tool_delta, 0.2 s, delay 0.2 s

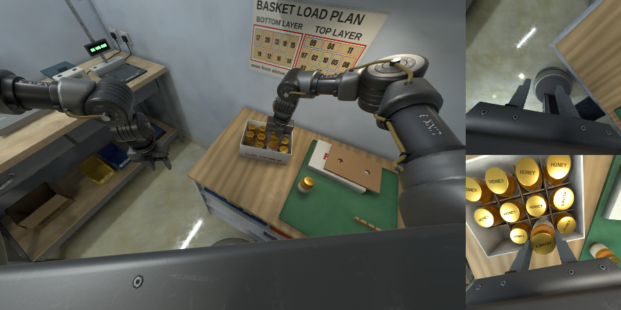R 202 573 490, 0 100 0, 97 0 -24, 45. L -270 504 298, 0 100 0, 100 0 8, 50. Base. Head -5 55. Camera 725, 0 82 57, 100 0 0

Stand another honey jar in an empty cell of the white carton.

R500499545500500500489 L499500500 B500500500
